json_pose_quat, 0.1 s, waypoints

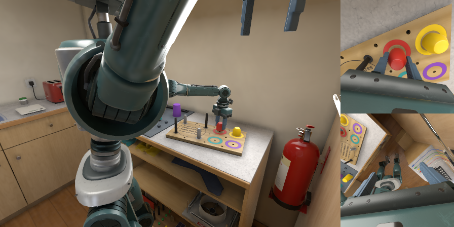R 360 -209 1374, 0 0 -100, 0 -100 0, 110. L 589 246 897, 0 0 -100, 19 -98 0, 43. Base. Camera 53 -533 1341, 26 89 -37, 96 -29 -2
{"right": {"position": [0.360, -0.209, 1.374], "rotation": [0.000, -1.000, 0.000, 0.000], "gripper": 0.110}, "left": {"position": [0.589, 0.246, 0.897], "rotation": [0.001, 0.995, 0.095, 0.000], "gripper": 0.043}, "base": [0.000, 0.000, 0.000]}

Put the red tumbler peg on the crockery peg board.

{"left": {"position": [0.589, 0.246, 0.887], "rotation": [0.000, 0.985, 0.172, 0.000], "gripper": 0.033}}
